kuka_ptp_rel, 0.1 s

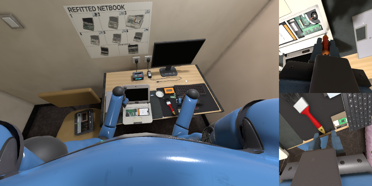R joints 29 -4 114 0 -110 -18, 361 -367 855, 0 0 -100, -18 -98 0, 30. L joints -18 1 110 0 -111 168, 416 104 864, 0 0 -100, 51 86 0, 20. Torso joints 705. Base. Head -5 60. Camera 97 -5 1614, 49 -4 -87, -8 -100 0

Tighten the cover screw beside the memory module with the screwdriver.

L: PTP_REL {A1 0.00, A2 -0.03, A3 -0.04, A4 0.00, A5 0.07, A6 0.00}
L: GRIP(0.1)
